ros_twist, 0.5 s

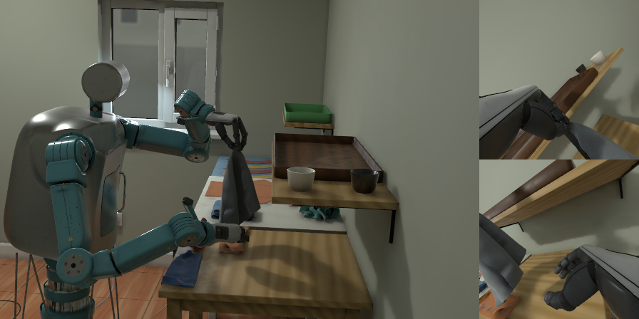R 532 -174 149, 1 88 -47, 100 1 3, 38, tips 15 20 124, 21 73 125, 4 74 125. L 544 -5 378, 46 -18 -87, -81 31 -50, 0, tips 15 -35 126, 22 -48 125, 5 -46 124. Base. Camera 614 -1772 710, -4 98 -21, 100 4 4

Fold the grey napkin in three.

right_twist: {linear: {x: 0.000, y: 0.000, z: 0.000}, angular: {x: 0.00, y: 0.00, z: 0.00}}
right_gripper: {position: 0.038}
right_thumb: {thumb_x: 0.000, thumb_y: 0.000, thumb_z: 0.000}
right_index: {index_x: 0.000, index_y: 0.000, index_z: 0.000}
right_middle: {middle_x: 0.000, middle_y: 0.000, middle_z: 0.000}
left_twist: {linear: {x: 0.000, y: 0.000, z: 0.000}, angular: {x: 0.00, y: 0.00, z: 0.00}}
left_gripper: {position: 0.000}
left_thumb: {thumb_x: 0.000, thumb_y: 0.000, thumb_z: 0.000}
left_index: {index_x: 0.000, index_y: 0.000, index_z: 0.000}
left_middle: {middle_x: 0.000, middle_y: 0.000, middle_z: 0.000}
cmd_vel: {linear: {x: 0.000, y: 0.000}, angular: {z: 0.000}}
